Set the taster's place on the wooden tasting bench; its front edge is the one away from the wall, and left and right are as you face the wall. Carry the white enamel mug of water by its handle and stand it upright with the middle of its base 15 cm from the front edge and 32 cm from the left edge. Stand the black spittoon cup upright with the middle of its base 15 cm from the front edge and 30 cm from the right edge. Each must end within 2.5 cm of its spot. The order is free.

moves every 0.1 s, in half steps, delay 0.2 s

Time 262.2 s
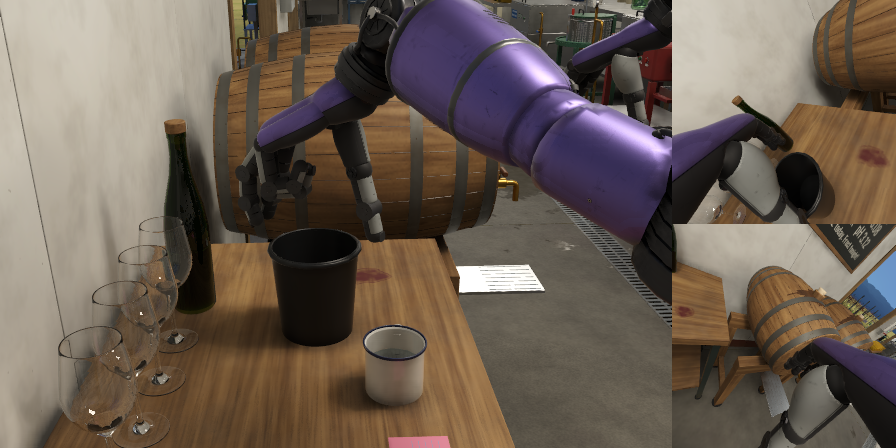C522 R630592591500600500429500570168t526482716i537682718m507683719r478684713l451681680e740530653 L488599495500600500589500454168t526519716i542319719m511317719r483430616l463432604e580557375

hold
hold
hold
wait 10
L502516498t500490501i500505500m500505500
L502538498
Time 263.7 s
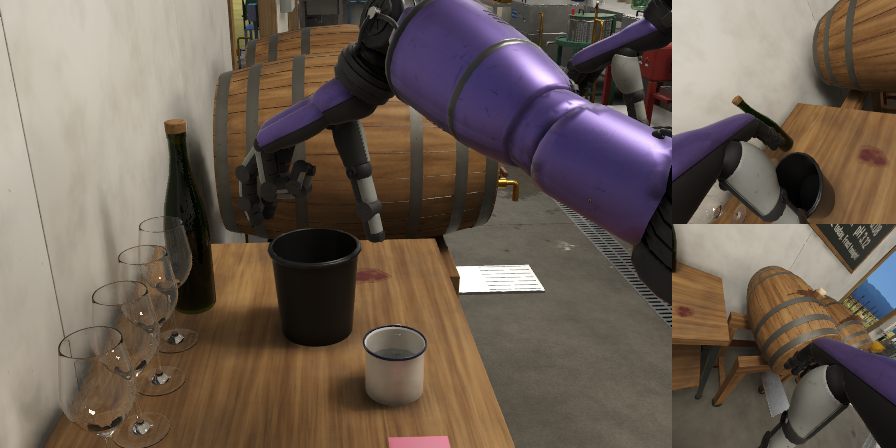C522 R630592591500600500429500570168t526481716i537682718m507683719r478684713l451681680e740530653 L488599495500600500589500454168t526519716i542319719m511317719r483430616l463432604e580557375

L502556498t500491501i500503500m500505500
L502558496t500494500m500505500
L504544498t500494500i501493497m500505500
L504524498t500494500i501490497m500505500
Lt500494500i501488497m500505500
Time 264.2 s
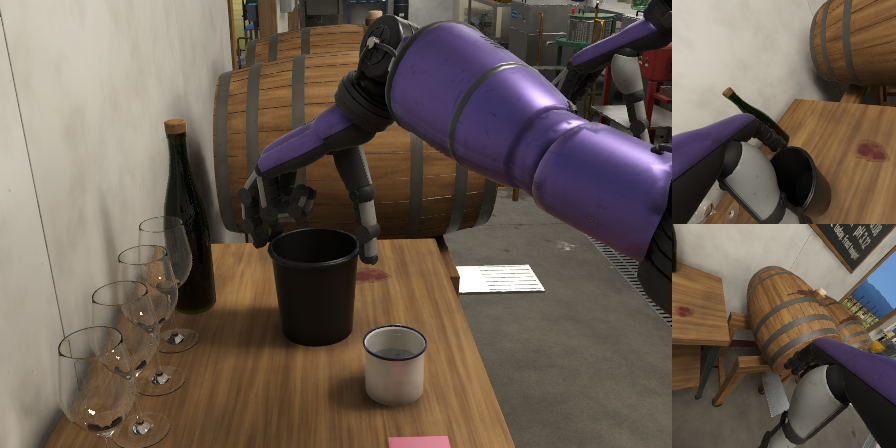C522 R630592591500600500429500570168t526482716i537682718m507683719r478684713l451681680e740530653 L488610495500600500589500454153t527507718i541332722m511323719r483430616l463432604e581559373

L502500496t500494500m500505500
Lt500494500m500505500
Lt500494500m500505500
Lt500499500m500505500
Lm500505500
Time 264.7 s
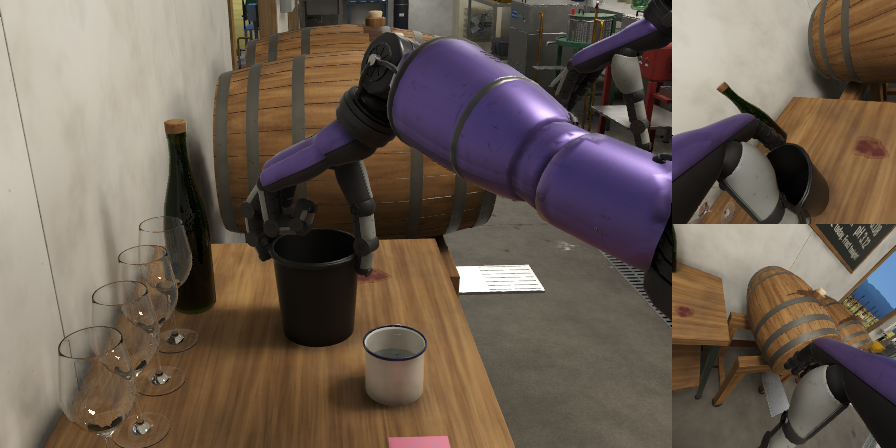C522 R630592591500600500429500570168t526482716i537682718m507683719r478684713l451681680e740530653 L488613495500600500589500454144t527497717i542322720m511331719r483430616l463432604e581560372

Lm500505500
Lm500505500
Lm500505500
Lm500505500
Lt499499500m500501500
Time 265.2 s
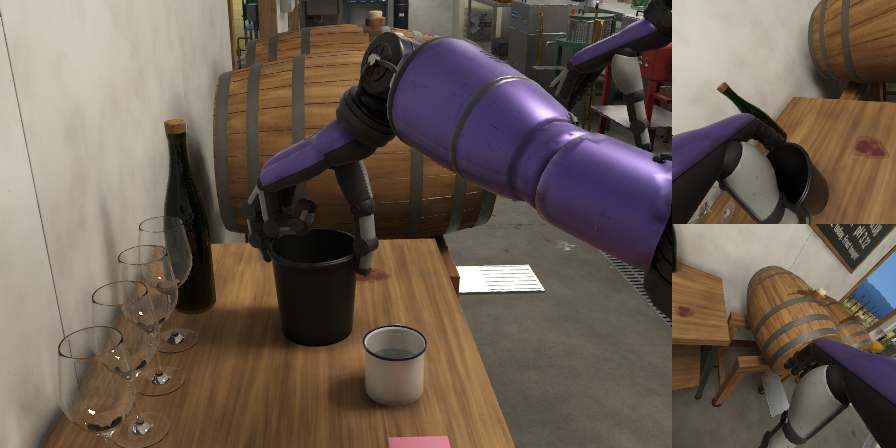C522 R630592591500600500429500570168t526482716i537682718m507683719r478684713l451681680e740530653 L488613495500600500589500454139t527496717i542322720m511339719r483430616l463432604e581560372

Lt500491501i500501501m500503500r500500498l501500498
Lt500480501i499507502m500508500r500500495l501499495
Lt501471500i499511503m500513499r500500495
Lm500515499r500500495l501499496
Li500507501m500518498r500499495l501499496
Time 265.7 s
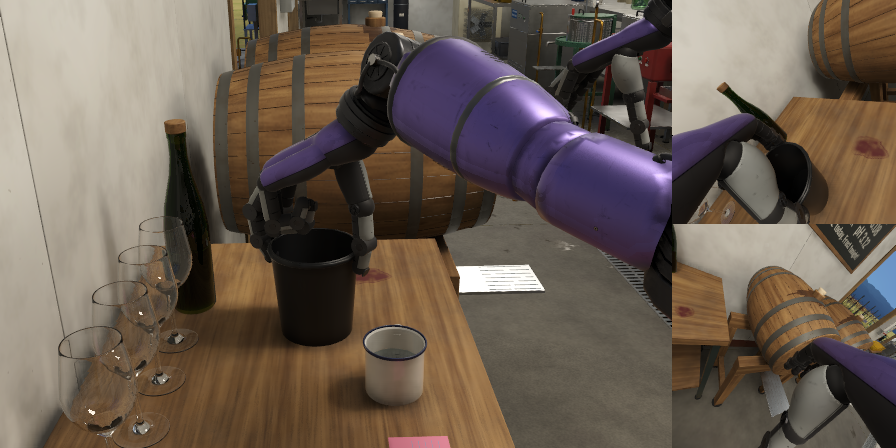C522 R630592591500600500429500570168t526482716i537682718m507683719r478684713l451681680e740530653 L488613495500600500589500454132t527491718i541326721m511340719r483430612l463431601e581560372

Lt500476499r500499495l501499496
L502494498r500499495l501499496
L502488498t499476499i500502500r500499495l500499496
L502476500
L502466500i500501501m500519499r499499495l500499496
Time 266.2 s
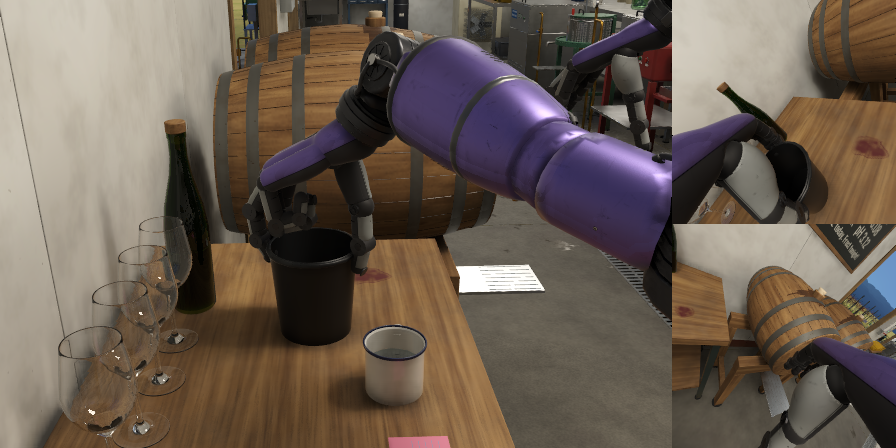C522 R630592591500600500429500570168t526482716i537682718m507683719r478684713l451681680e740530653 L488613495500600500589500454127t528489718i541332722m511339719r483429605l463429595e581560372

L502464498e484488531
L502468498i500503501r499498497l500499497e483488533
L500480498e486498529
L502492498r500497499l500499499
L502498498
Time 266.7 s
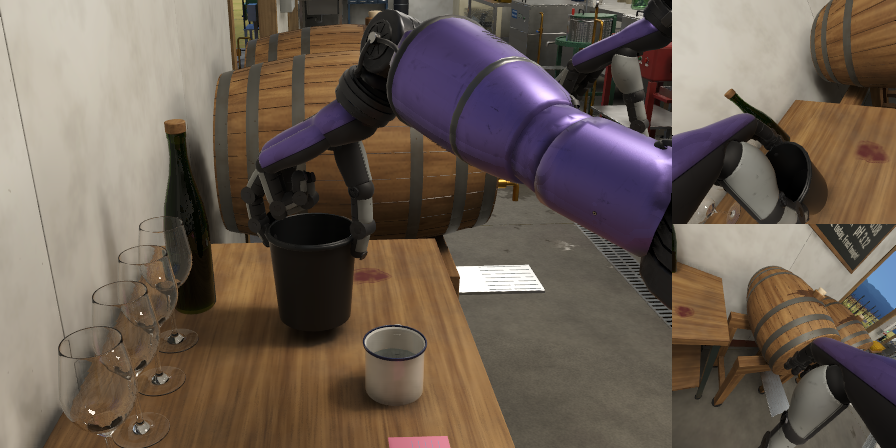C522 R630592591500600500429500570168t526482716i537682718m507683719r478684713l451681680e740530653 L488606495500600500589500455129t527489718i541329722m511340719r483428599l462427590e581558373

Lr499497499
hold
hold
L502494498500498502500
hold
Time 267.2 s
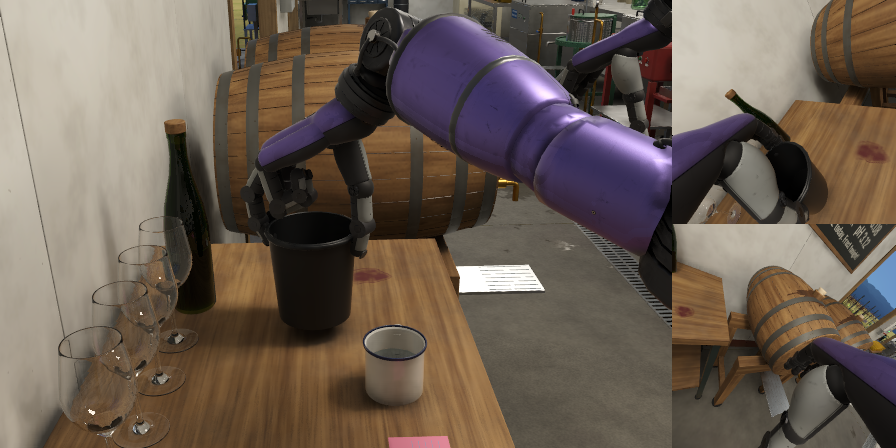C522 R630592591500600500429500570168t526481716i537682718m507683719r478684713l451681680e740530653 L488606495500600500589500455128t527489718i541330722m511340719r482425598l461427589e581558373

L502494500500500500500
hold
L502496498
hold
L508496501
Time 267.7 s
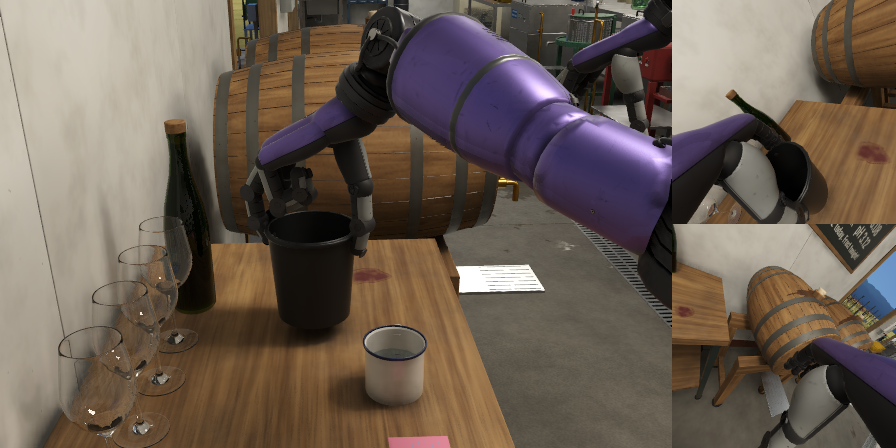C522 R630592591500600500429500570168t526482716i537682718m507683719r478684713l451681680e740530653 L488605495500600500589500455128t527489718i541330722m511340719r482424598l461427589e580558373

L517494507
L531494516
L546494524
L562496533t498476500
L573496540500502498500
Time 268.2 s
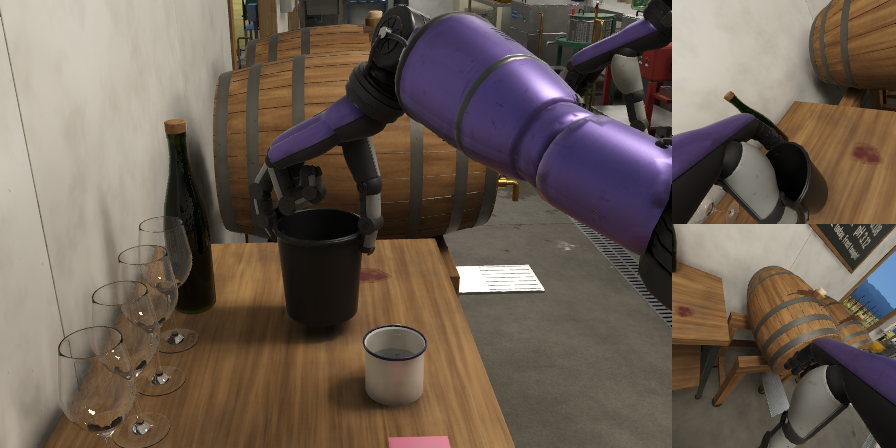C522 R630592591500600500429500570168t526482716i537682718m507683719r478684713l451681680e740530653 L492605497500600500589501455128t527489718i541330722m511340719r482424598l461427589e581558373

L575504542
L569514537
L552524528
L531526516e483504533
L515526507e486502529
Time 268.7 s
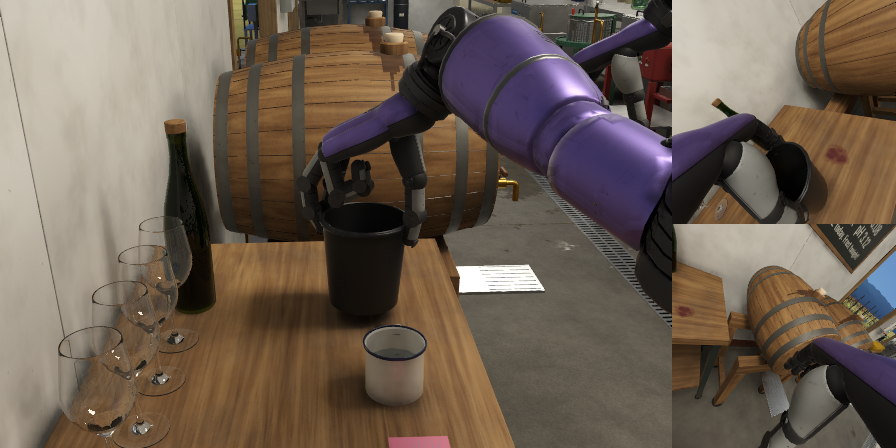C522 R630592591500600500429500570168t526482716i537682718m507683719r478684713l451681680e740530653 L511607508498600501589502455128t526490718i541330722m511340719r482424598l461427589e580559374

L508520501
L504510498
hold
hold
hold
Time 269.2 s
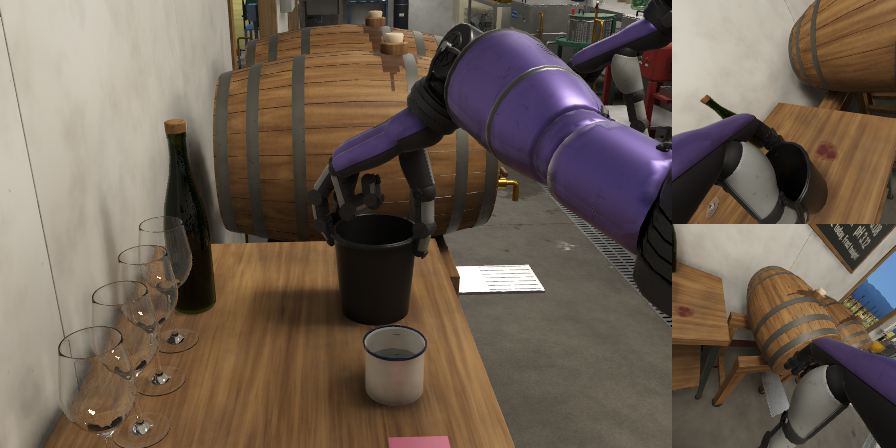C522 R630592591500600500429500570168t526481716i537682718m507683719r478684713l451681680e740530653 L514613510500600500589500455128t526490718i541330722m511339719r482424598l461427589e580559374

L502500498t500488500i500502500m500510500
Lt500499500i500500501m500500501l500500501
Lt500502500m500499500l500500501
Lt500503500m500497500l501500500
Lt500503500i500498499m500496499l501500500
Lt500512500i500495499m500490500r500501503l501501502
Lt500525498i500490497m500483500r501504510l502505505
